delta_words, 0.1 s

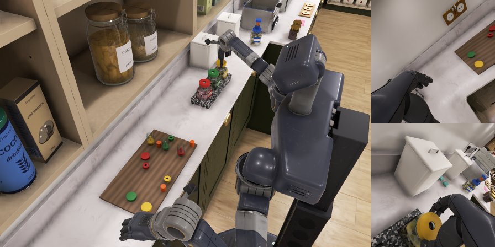R 205 913 1506, 0 100 0, 7 0 100, 53, tips 15 12 124, 24 79 126, 6 80 125, -10 40 60, -21 40 54. L -102 787 388, 0 100 0, 90 0 -44, 96, tips 15 12 123, 21 -106 124, 4 -106 125, -13 -107 122, -28 -104 102. Base. Camera 1047, 0 68 73, 100 0 0

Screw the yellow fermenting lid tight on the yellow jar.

R near 1 cw 21 close 15t501510499i499494500m500493499r500501497l500501498 L right 0 tipaway 0 B500500500
